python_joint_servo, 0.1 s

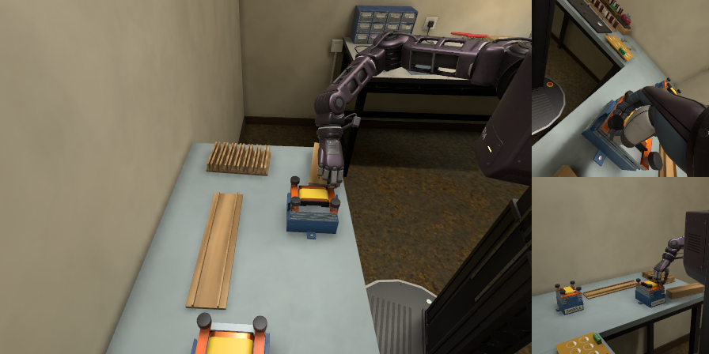R joints 85 30 -106 97 116 -48 -60, 420 15 116, 0 0 -100, -37 93 0, 21, tips 13 22 104, 20 56 105, 5 56 106, -8 34 56, -18 33 50. Torso joints 750. Base. Camera 382 652 662, 25 -71 -66, -94 -34 1
arm.servo_j([1.480, 0.518, -1.850, 1.687, 2.033, -0.844, -1.056])
arm.gripper.move(0.021)
arm.move_thumb(0.013, 0.022, 0.104)
arm.move_index(0.020, 0.056, 0.105)
arm.move_middle(0.005, 0.056, 0.106)
arm.move_ring(-0.008, 0.034, 0.056)
arm.move_little(-0.018, 0.033, 0.050)
torso.move(0.750)
base.move(0.000, 0.000, 0.000)

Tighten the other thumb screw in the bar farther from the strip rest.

arm.servo_j([1.487, 0.534, -1.863, 1.711, 2.007, -0.802, -0.992])
arm.move_thumb(0.013, 0.025, 0.105)
arm.move_index(0.020, 0.058, 0.105)
arm.move_middle(0.005, 0.058, 0.105)
